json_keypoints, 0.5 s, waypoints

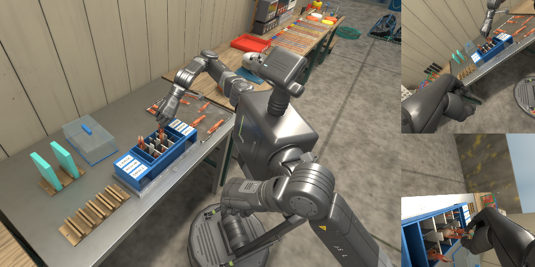R 366 -236 1063, 44 -16 -88, 36 93 1, 5, tips 16 31 124, 16 58 126, 7 44 67, -10 41 60, -22 41 54. L 260 301 1237, 0 0 -100, -65 76 0, 9, tips 15 -30 124, 16 -65 126, 6 -43 74, -10 -40 66, -21 -40 59. Base. Camera 460 552 1753, -24 -69 -68, -96 26 7
{"right": {"points": [312.8, -215.9, 1168.9, 361.2, -247.3, 1063.0, 370.2, -224.0, 1063.1], "thumb": [15.7, 31.1, 124.3], "index": [15.7, 58.4, 125.6], "middle": [6.8, 43.7, 66.6], "ring": [-10.4, 41.3, 59.5], "little": [-21.8, 40.9, 54.0]}, "left": {"points": [260.1, 301.5, 1356.5, 250.4, 312.6, 1236.5, 269.4, 290.1, 1236.5], "thumb": [14.9, -29.6, 124.3], "index": [15.5, -64.6, 125.8], "middle": [6.4, -43.3, 74.3], "ring": [-9.7, -39.9, 66.0], "little": [-21.4, -39.5, 59.1]}, "base": [0.0, 0.0, 0.000]}

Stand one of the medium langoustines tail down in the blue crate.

{"right": {"points": [313.3, -214.8, 1265.0, 362.5, -244.0, 1159.0, 369.7, -225.3, 1159.1], "thumb": [16.3, 36.6, 123.0], "index": [16.0, 52.9, 123.9], "middle": [6.7, 43.6, 66.3], "ring": [-10.5, 41.3, 59.4], "little": [-21.4, 41.0, 53.9]}, "left": {"points": [260.4, 301.7, 1356.5, 250.6, 312.8, 1236.5, 269.6, 290.3, 1236.5], "thumb": [14.8, -29.6, 124.3], "index": [16.1, -64.8, 125.8], "middle": [6.3, -43.3, 74.5], "ring": [-9.8, -40.6, 65.5], "little": [-21.2, -39.5, 58.5]}, "base": [0.0, -0.1, 0.000]}
